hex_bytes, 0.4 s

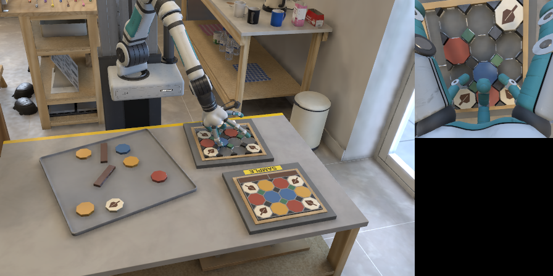R 120 917 1313, 40 91 6, -66 33 -68, 104, tips 0 -119 127, 111 -36 130, 24 33 147, 12 -17 93, -39 -12 146. Base. Camera 969, 4 58 82, 100 -6 0

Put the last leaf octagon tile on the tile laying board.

85FA5269A79086A937577800800800800800800800800800800800800800800800800800800
